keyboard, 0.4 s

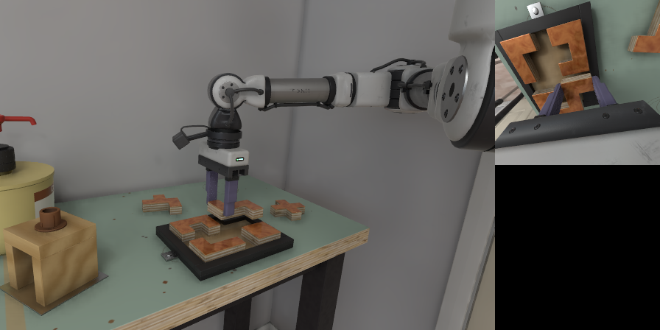R -38 239 596, 0 100 -1, -61 0 79, 54. Camera 299, 2 25 97, 100 -7 0

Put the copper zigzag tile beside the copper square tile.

> d1 f3 x8
